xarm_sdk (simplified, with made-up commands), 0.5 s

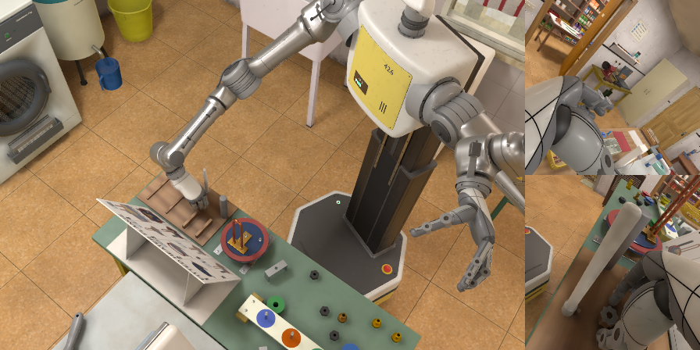R 609 -186 826, -8 -3 -100, -26 97 -1, 21, tips 14 25 134, 16 77 136, 7 47 80, -11 43 71. L 398 520 1517, 97 9 -22, 10 -99 5, 104, tips 9 10 133, 25 -112 135, 6 -113 135, -11 -113 131. Base. Camera 890 697 2363, -29 -47 -83, -87 48 3
right.set_servo_cartesian([609.0, -185.9, 826.2, -179.6, -4.9, -165.0])
right.set_gripper_position(171)
right.move_thumb(14.4, 24.9, 134.0)
right.move_index(16.5, 76.6, 135.6)
right.move_middle(6.8, 47.2, 80.2)
right.move_ring(-10.9, 43.2, 71.1)
left.set_servo_cartesian([397.8, 520.3, 1516.8, 168.0, -77.2, 17.6])
left.set_gripper_position(850)
left.move_thumb(8.8, 9.9, 133.1)
left.move_index(24.9, -112.5, 134.8)
left.move_middle(6.5, -112.5, 135.3)
left.move_ring(-11.4, -113.3, 131.3)
base.move(0.0, 0.0, 0.0)

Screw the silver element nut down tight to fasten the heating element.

right.set_servo_cartesian([608.7, -186.7, 825.5, -180.2, -5.1, -164.9])
right.set_gripper_position(118)
right.move_thumb(15.4, 28.4, 134.0)
right.move_index(16.5, 70.9, 135.6)
right.move_middle(6.7, 47.4, 80.4)
right.move_ring(-10.9, 43.8, 70.6)
left.set_servo_cartesian([397.8, 520.2, 1516.9, 168.1, -77.3, 17.4])
base.move(0.0, 0.1, 0.0)
